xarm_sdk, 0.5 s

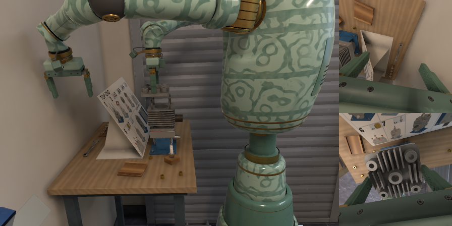R 415 92 269, 0 0 -100, 49 -87 0, 105. L 546 390 297, 13 -23 -96, 87 50 0, 110. Base. Camera -186 928 485, 52 -80 -31, -85 -53 -4
right.set_servo_cartesian([415.2, 92.3, 269.0, 180.0, 0.0, 29.6])
right.set_gripper_position(808)
left.set_servo_cartesian([545.8, 389.5, 297.3, -179.7, 15.4, 119.9])
left.set_gripper_position(850)
base.move(0.0, 0.0, 0.0)

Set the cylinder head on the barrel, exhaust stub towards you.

right.set_servo_cartesian([400.5, 77.5, 262.6, 180.5, 0.0, 29.1])
right.set_gripper_position(729)
left.set_servo_cartesian([545.3, 388.9, 297.7, -179.8, 15.4, 119.9])
base.move(0.2, 0.0, 0.0)
